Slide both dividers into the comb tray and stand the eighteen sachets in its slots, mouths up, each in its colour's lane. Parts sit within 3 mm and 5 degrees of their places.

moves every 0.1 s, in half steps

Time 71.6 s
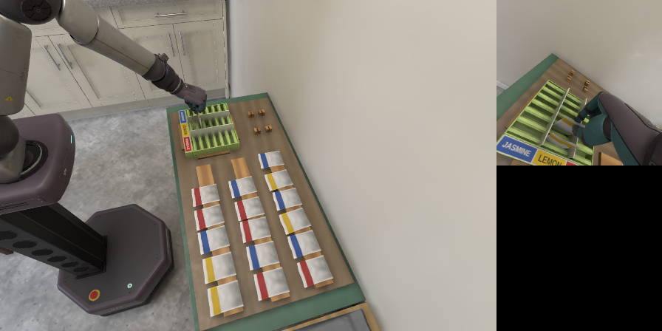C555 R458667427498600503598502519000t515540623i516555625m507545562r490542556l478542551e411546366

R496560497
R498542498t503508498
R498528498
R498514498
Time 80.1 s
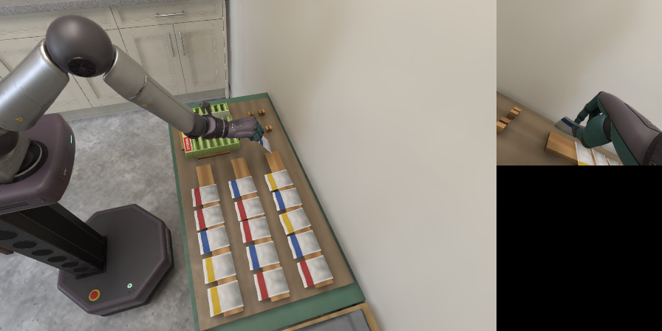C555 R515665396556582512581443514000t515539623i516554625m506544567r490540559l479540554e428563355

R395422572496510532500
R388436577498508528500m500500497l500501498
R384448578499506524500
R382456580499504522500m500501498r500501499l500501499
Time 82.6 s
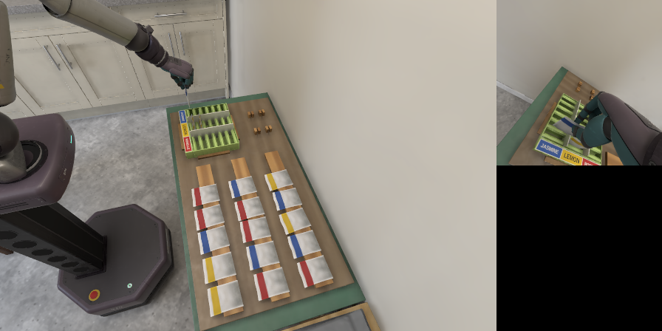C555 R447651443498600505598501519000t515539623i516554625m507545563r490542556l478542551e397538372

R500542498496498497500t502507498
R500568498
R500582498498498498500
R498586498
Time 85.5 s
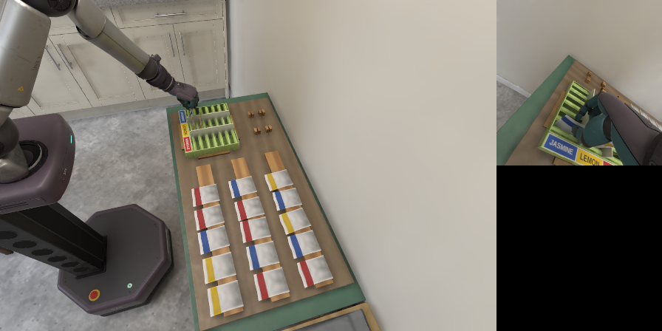C555 R447676443499600503598501521001t516539623i518565625m507545563r490542556l479542551e406551385

R499450496i501503500
R499422492500500498500i501503500
R500412470501500492500i501504501
R502420432503498482500i501504501
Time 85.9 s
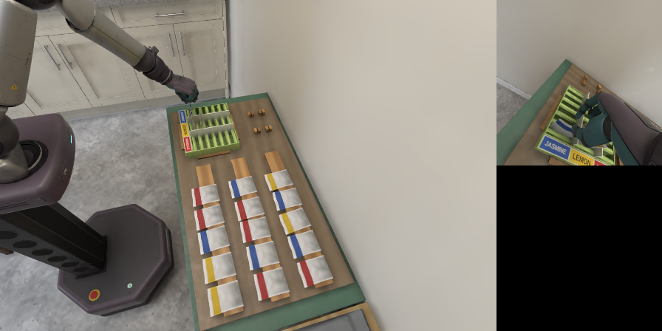C555 R447667442500600503598500521003t516539623i519568625m507545563r490542556l479542551e402545380

R505444392504498472500i502503500
R507468366507498467500
R506488355507498467500
R506500355506498471500
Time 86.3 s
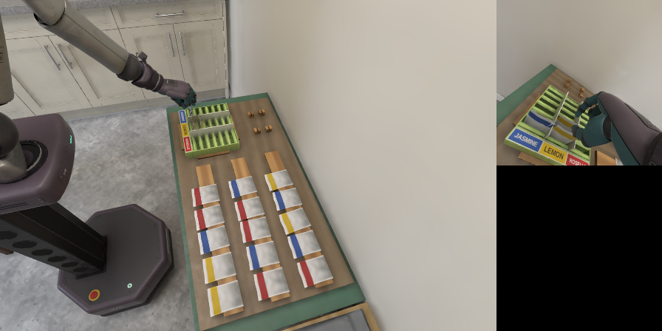C555 R449660427514599505597486521004t516539623i521571625m507545563r490542556l479542551e395537372

R506506355506498475500
R506510355505498477500
R506514355505498478500
R506516355505498480500e554518435
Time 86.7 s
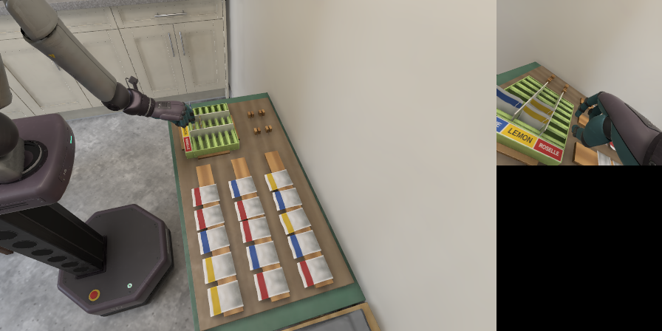C555 R451661404528596508593471521004t516539623i521571625m507545563r490542556l479542551e399537364

R506520357505498482500
R508522358505498482500
R506530359505498480500
R506538361505498477500
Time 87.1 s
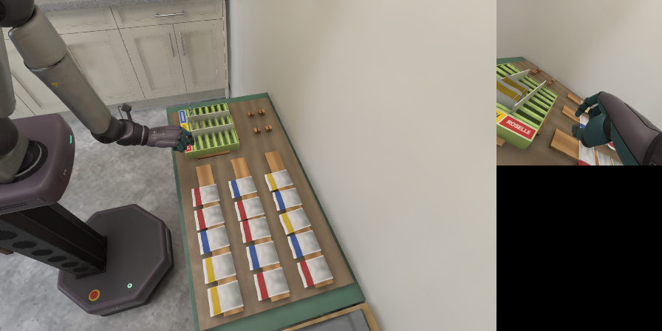C555 R453664381537592510590461521004t516539623i521571625m507545563r490542556l479542551e409541352

R505552365506498473500
R504566371509498467500
R502578387509496463500
R499586407509496463500
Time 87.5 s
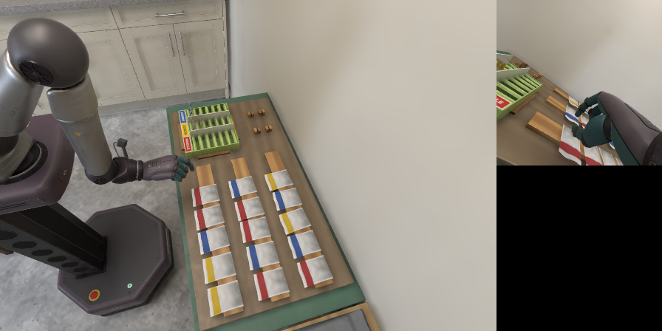C555 R455674358553584514581445520004t516539623i521571625m507545563r490542556l479542551e428561339

R498580431509496465500
R496566455506498473500
R496544473505500480500
hold
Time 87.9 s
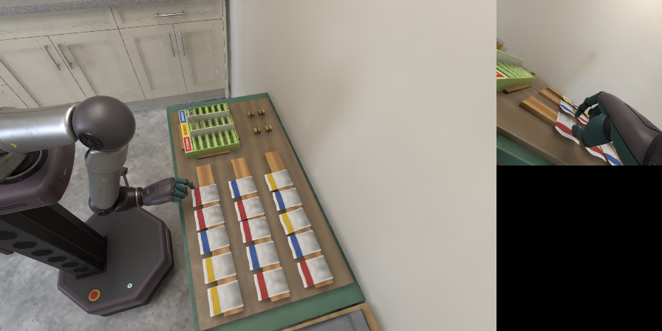C555 R456685349565573518571432519004t516539623i521571625m507545563r490542556l479542551e438586330

hold
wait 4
R500500502
hold
hold
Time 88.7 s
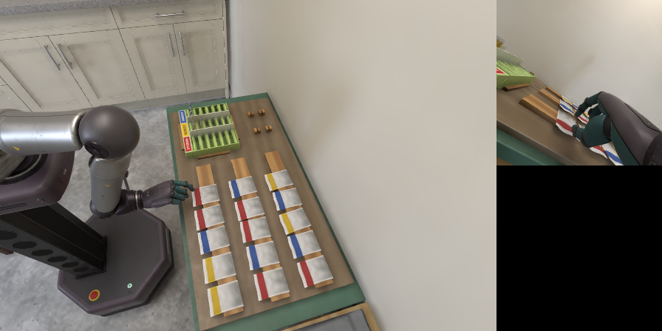C555 R456686348567572518570431519004t516539623i521571625m507545563r490542556l479542551e439589329

hold
R502508502t499488501i495500500m500499511r500498510l500497508
R505516505i494500500
R511526506i495499500l500498507
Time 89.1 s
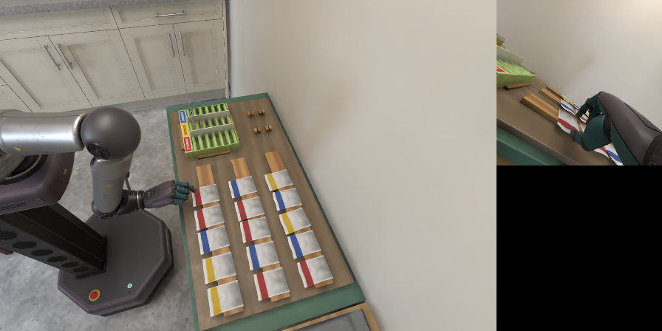C555 R456687349567572518570431519013t515530624i516572625m507543573r490540565l478539558e439589329

R513530506i498497500
R518526505
R520518505498502500500i500496500
R523510505t500502500i500499500
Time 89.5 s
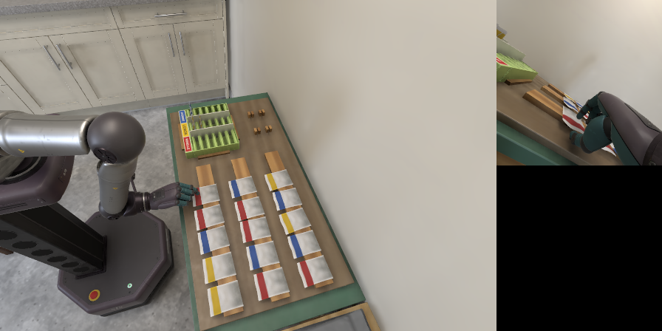C555 R459691350567572518570431519014t515528624i515569625m507544574r490540566l478539559e440593330

R523504505t501506499i501496499m500500499r500500499l501500499
R518500505t500501500i500499500m500500501r500499500l501500500
Rt501504499i501495499m500500499r500500499l500500499
Rt501507498i501492498m500500497r500500497l500500498
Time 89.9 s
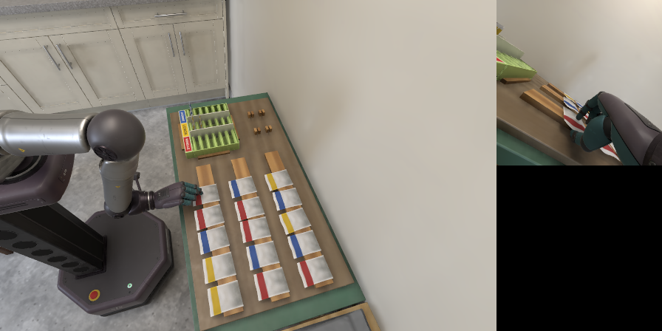C555 R462692350567572517570431519008t515531624i516565625m507544573r490540565l479539559e440592331

Rt500499500i500501500m499500500r500500501l500500501
Rt500495501i499503501
Rt499492502i498505502m500500502r500500502
Rt500495501i499502501m500500501
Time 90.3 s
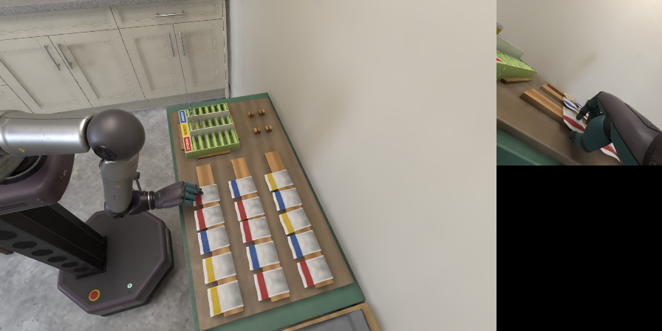C555 R462692350567572517570431519012t515528624i515567625m506544574r490540566l479539560e440592331

Rt500498500
Rt500499500i500499500
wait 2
R498496500t500504500i500494500
R498490500
R498486500t500504500i501494500
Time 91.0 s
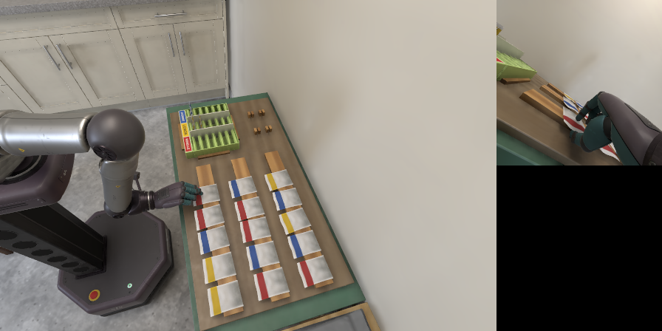C555 R462691350567572517570431519008t515530624i515563626m506543574r490540566l479539560e440592331

R498484500t500503500i501494500
R498482500t500503500i501494500
R500482500t500504500i501494500
R500484500t500501500i500497499
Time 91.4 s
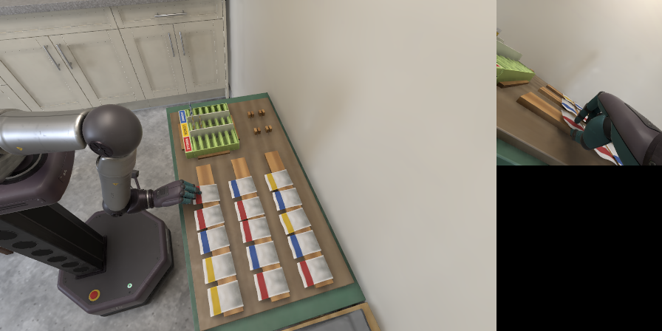C555 R462689350567572517570431519003t515533624i516558626m506544574r490540566l479539560e439589331

R500486500t500505498i501494497m500500499r500500499l500500499
R500486500t500508497i501490496m500500497r500500497l501500497
R502484500t501510496i502490496
R504478501t501509497m500500497r500500497
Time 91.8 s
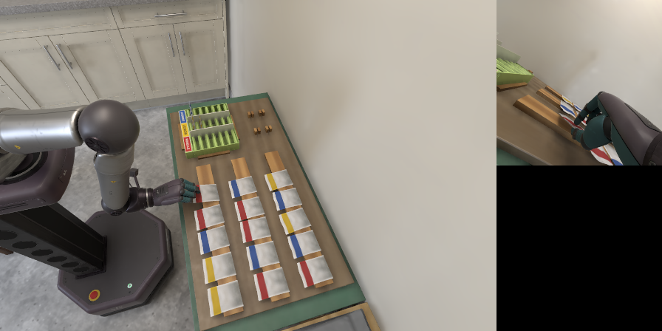C555 R462687351567572517570431519000t515536623i516554625m506544572r490540564l479539557e438586331

R506466503499498504500m500500497r500500497l501500497
R507446509496498512500m500500497
R508428513493496521500m500500497r500500497
R505416519489496533500m500500497r500500497l500500498
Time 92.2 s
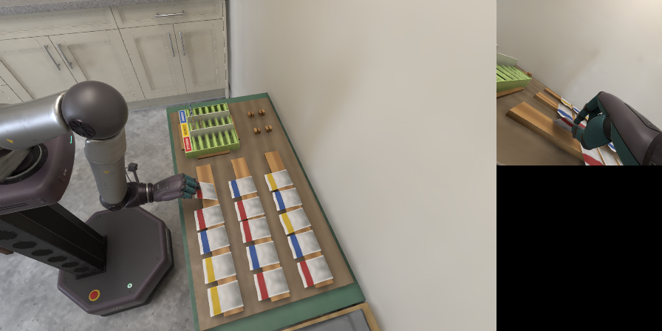C555 R463681351565574517572433520000t516538622i517553624m506544569r491540561l480539555e435575333

R503414523488494541500
R498418526488494545500t501505499m500500497r499501497l500501498
R494422531485494546500
R492424541485496546500m500500497l500501499
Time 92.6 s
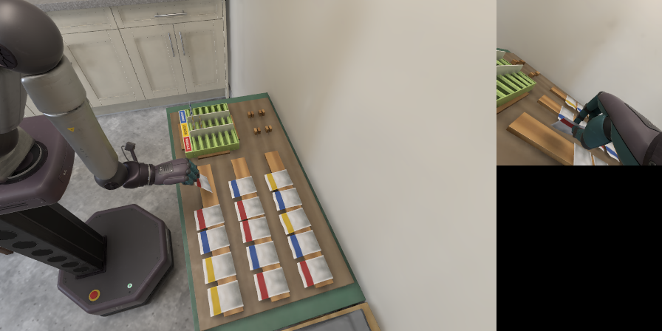C555 R464668355544589513585454527000t515538623i517553624m506544565r490540558l479540552e416547341

R490424555485496546500
R489426577486498544500t501506498m500501498r500501499l500501499
R488428597486498542500
R488436615487500536500
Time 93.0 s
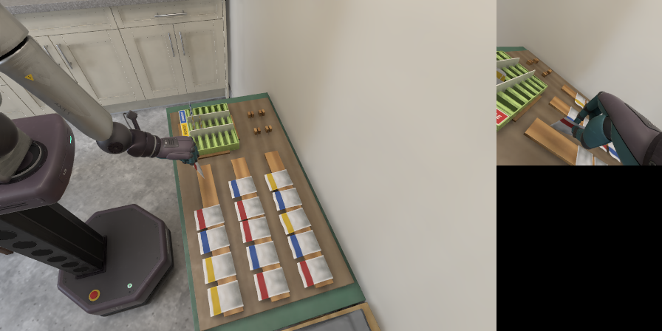C555 R462656366521597507593478531000t516538623i517553624m506545563r490541557l478541552e393531347

R487446623490502531500r500502499l500501499
R485462621492504525500
R486474613495506520500
R485486605496506516500
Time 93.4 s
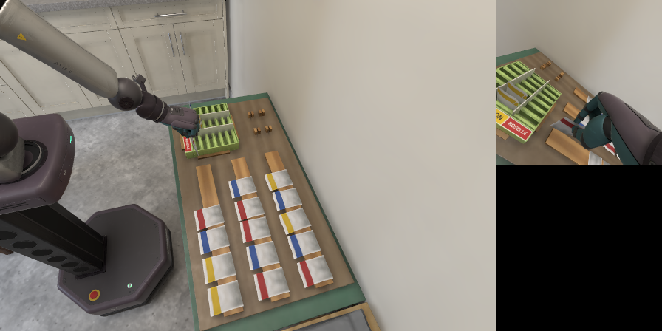C555 R460650383507600502595493530000t516538623i517553624m506545563r490543556l478542551e382528358

R488496601496510512500
R488506599497514510500
R490514587497514506500
R490516571499514504500
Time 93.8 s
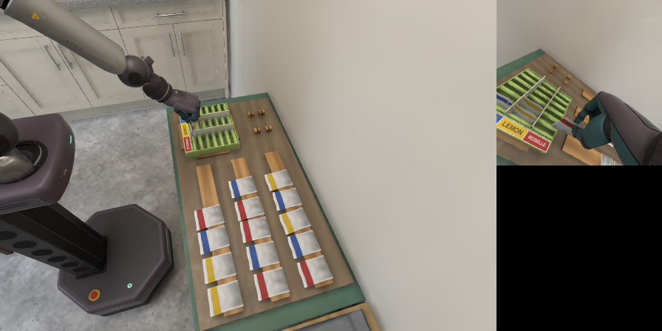C555 R458650399500600499597500524000t516538623i517553624m506545563r490543556l478542551e376531376

R492514543
Rt502506498
R497502506
hold
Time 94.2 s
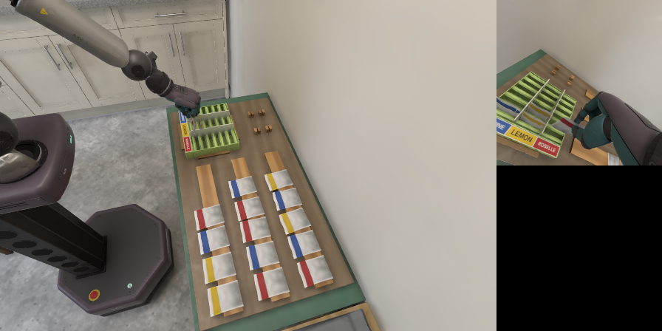C555 R457652406499600499598501519000t516538623i517553624m506545563r490543556l478542551e374534384

hold
hold
R501518496499502496500
R501540496499506494500
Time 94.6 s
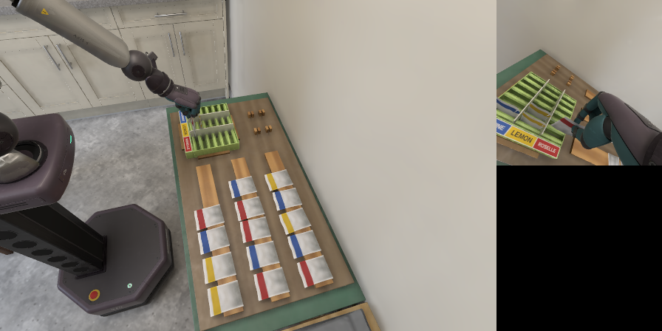C555 R457653406500600499598500519000t516538623i517553624m506545563r490543556l478542551e374534384

R501566496
R500580498
R499586496
R499584496500500500500
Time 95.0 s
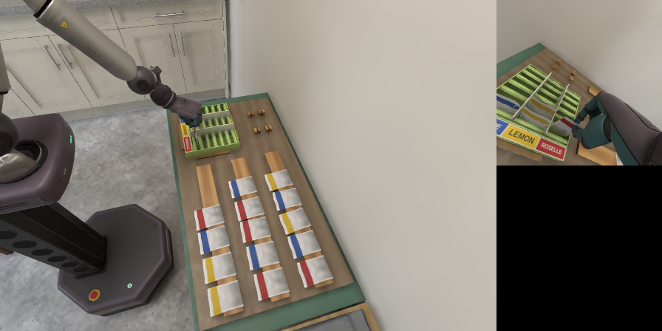C555 R457665406501600498599499517000t516538623i517553624m506545563r490543556l478542551e379540392

R498572498
R498560498
R498542498
R498528498
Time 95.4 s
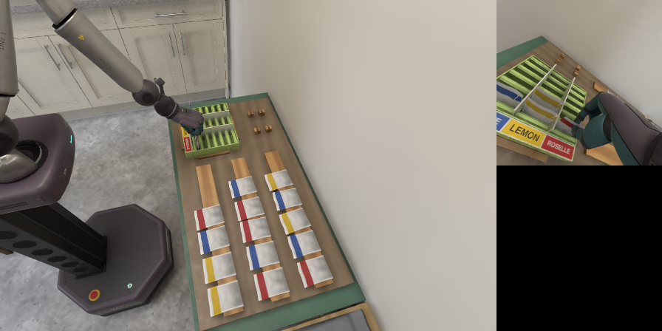C555 R457675406501600498599499517000t516538623i517553624m506545563r490543556l478542551e386546397

R498514498
hold
hold
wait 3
R500498498
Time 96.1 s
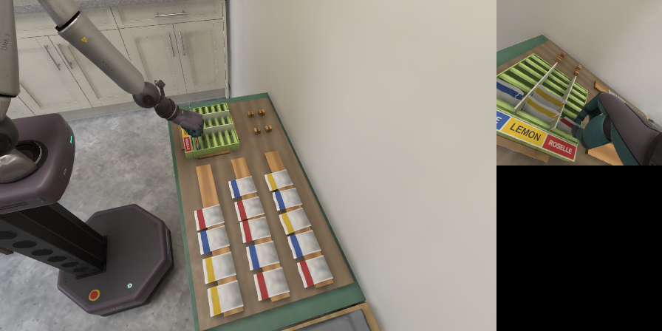C555 R457676406501600498599499517000t516538623i517553624m506545563r490543556l478542551e387548397

Rt503506498i500493498
hold
hold
hold
Rt499500500i500502500l501500500
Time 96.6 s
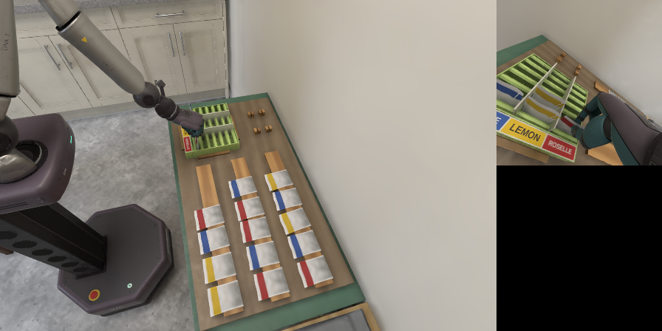C555 R457676406501600498599499517000t517538623i516553625m506545562r490543556l478542551e387548397

Rt499500500
Rt500501500i500502500
Rt501501500i500502500
Ri500502500
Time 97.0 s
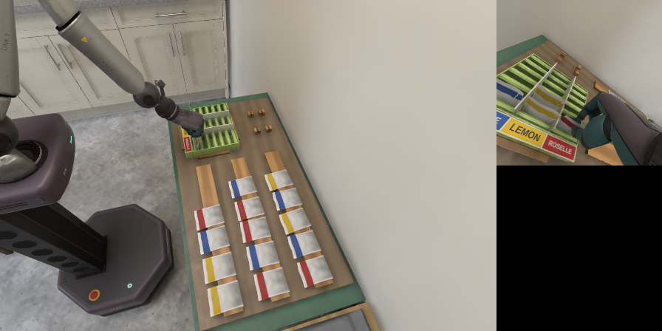C555 R457676406501600498599499517000t516538623i516556625m506545563r490543556l479542551e387548397

Ri500502500
Ri499502500
Ri499502500
Ri499502500
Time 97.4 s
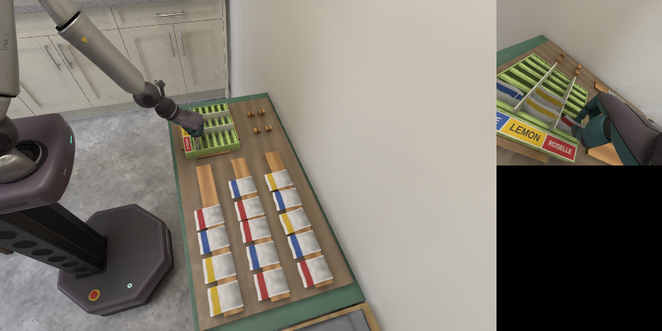C555 R457676406501600498599499517000t517538623i516559625m506545563r490543556l479542551e387548397

Ri501503500
hold
Ri501503500
Ri501503500
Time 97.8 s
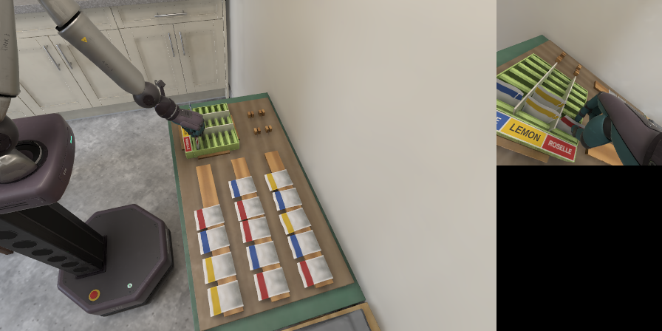C555 R457676406501600498599499517000t517539623i517562625m506545563r490543556l479542551e387548397

hold
R499490496i501502500
R499476496i501502500
R499450496i501502500
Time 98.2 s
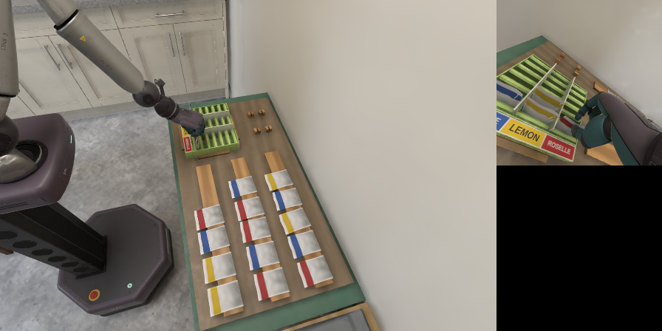C555 R457674406501600499599499517001t517539623i518564625m506545563r490543556l479542551e387547397

R501424496i501503500
R511412477i501503500
R530420448i502503500
R549444412501500496500i502504501
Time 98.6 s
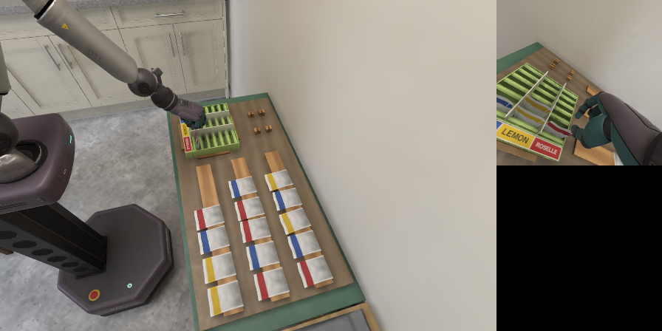C555 R459663404502600499598499517003t517538623i519567625m506545563r490543556l479542551e382539389

R562472390504498486500
R567496380506496475500i501503500
R565510380507494465500
R561520385510494459500
